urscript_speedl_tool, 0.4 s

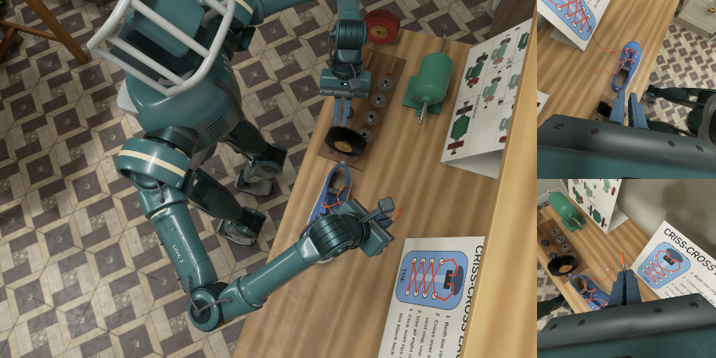R 160 902 206, 58 76 28, 60 -17 -78, 3. L 85 945 470, -7 84 -53, -99 1 14, 8. Base. Camera 1252, -9 94 32, 100 10 0

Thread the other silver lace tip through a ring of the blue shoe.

speedl(in_tool([0.079, 0.008, -0.176, -0.27, 0.22, -1.85]), a=5) # right
rq_move(255) # right
speedl(in_tool([0.000, 0.000, 0.000, 0.00, 0.00, 0.00]), a=5) # left
rq_move(234) # left
set_base([0.000, 0.000, 0.000])
